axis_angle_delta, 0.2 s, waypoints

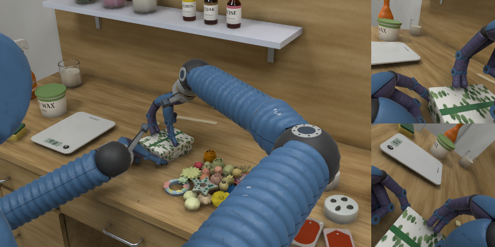R 836 264 57, -8 4 -100, 28 96 2, 80, tips 15 -6 141, 24 89 142, 6 88 141, -9 32 71. L 787 278 16, 79 -22 -58, -27 -96 0, 62, tips 14 12 142, 15 -95 142, 7 -35 75, -8 -32 66. Camera -115 -473 743, 72 50 -47, 56 -83 -3

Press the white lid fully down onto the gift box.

right position: 0.0 -0.1 0.2; rotation: -0.85 0.52 0.01 0.6; gripper: 8.2; thumb: 0.0 -0.1 0.0; index: 0.0 0.2 0.0; middle: 0.0 0.4 0.2; ring: 0.0 0.0 0.0
left position: 0.0 0.0 0.0; rotation: -0.71 0.71 0.03 0.2; gripper: 5.9; thumb: 0.1 -0.2 0.0; index: 0.0 0.3 0.0; middle: 0.0 0.0 0.0; ring: 0.0 0.0 0.0
